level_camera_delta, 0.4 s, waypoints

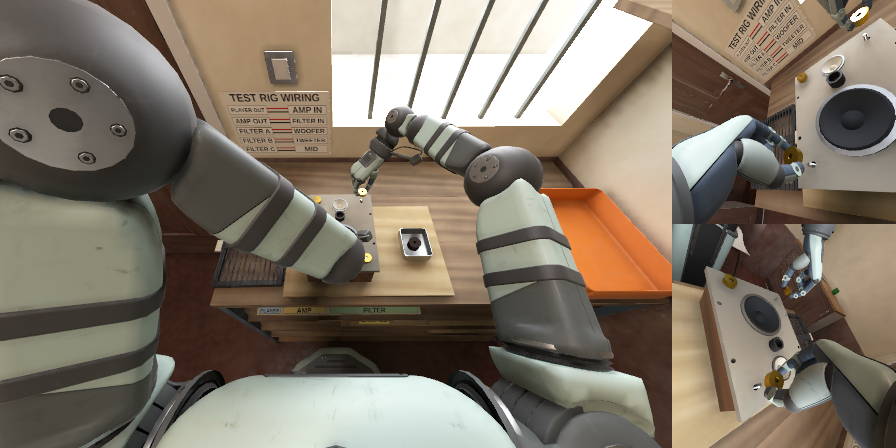R 76 477 448, 0 100 1, -86 0 -51, 10, tips 13 23 104, 13 55 105, 6 38 53, -9 36 47. L -58 475 257, 0 100 0, 56 0 -83, 10, tips 14 -23 104, 13 -55 105, 5 -37 53, -8 -36 47. Base. Head 0 55. Camera 636, 0 82 57, 100 0 0

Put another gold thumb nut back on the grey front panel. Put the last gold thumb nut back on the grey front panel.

R500505500500500500490t501514496i502486496m500500500r500500500 L501508498500500500490t500488496i502512496m500500500r500500500
